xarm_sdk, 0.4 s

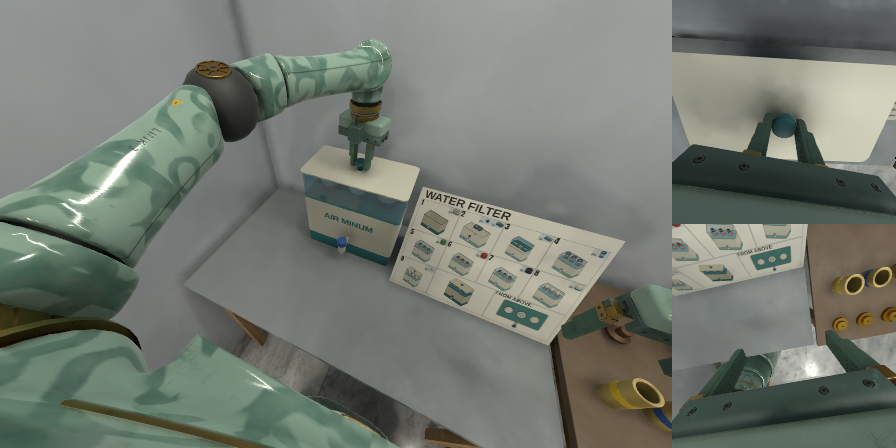R 385 -318 270, 0 0 -100, 0 -100 0, 110. L 632 181 309, 1 0 -100, -19 -98 0, 31. Base. Head 24 48. Camera 136 32 639, 61 27 -74, 41 -91 0
right.set_servo_cartesian([384.7, -318.0, 270.1, 180.0, 0.1, 0.0])
right.set_gripper_position(850)
left.set_servo_cartesian([632.2, 181.4, 309.3, 179.9, -0.4, -11.0])
left.set_gripper_position(238)
base.move(0.0, 0.0, 0.0)
head.move(23.9, 47.9)

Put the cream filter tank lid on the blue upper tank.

right.set_servo_cartesian([384.8, -317.8, 270.3, 180.0, 0.1, 0.0])
left.set_servo_cartesian([632.1, 181.6, 308.7, 179.9, -0.3, -10.9])
left.set_gripper_position(431)
base.move(-0.1, 0.0, 0.0)
